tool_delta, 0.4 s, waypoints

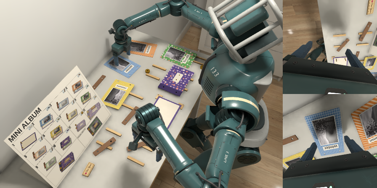R -107 1100 1153, 0 100 1, 58 0 81, 91. L 17 964 533, 1 100 -1, -68 1 73, 110. Base. Camera 1149, 0 77 63, 100 0 0

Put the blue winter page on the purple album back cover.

R503492536 L500500500 B500500500
